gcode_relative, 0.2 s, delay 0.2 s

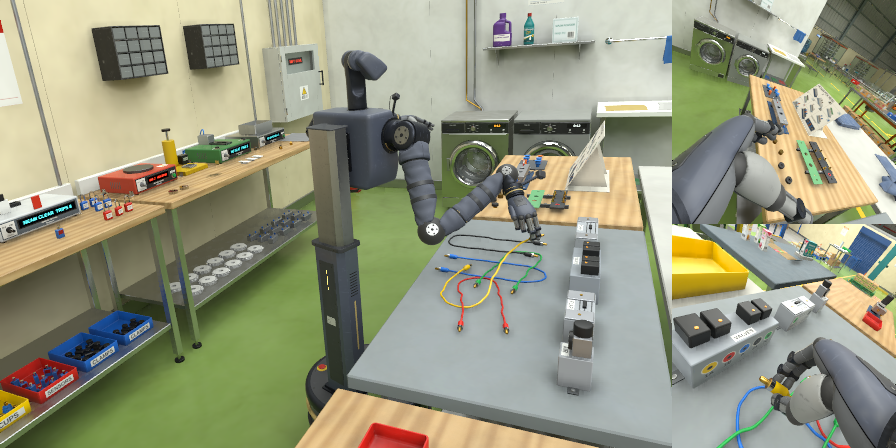R 165 -633 133, 8 -23 -97, -73 -67 10, 10, tips 14 34 124, 23 59 125, 6 59 125, -10 42 56, -22 42 51. L 479 3 386, 38 -81 -45, -91 -42 -2, 96, tips 15 12 123, 21 -106 124, 4 -106 125, -13 -107 122, -28 -104 102. Base. Camera -1369 -1366 778, 64 69 -33, 71 -70 -8

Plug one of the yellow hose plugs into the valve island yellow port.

T1 G91 G1 X11.1 Y-7.5 Z-23.1 A-1.1 B-4.1 C-7.6 S0.0
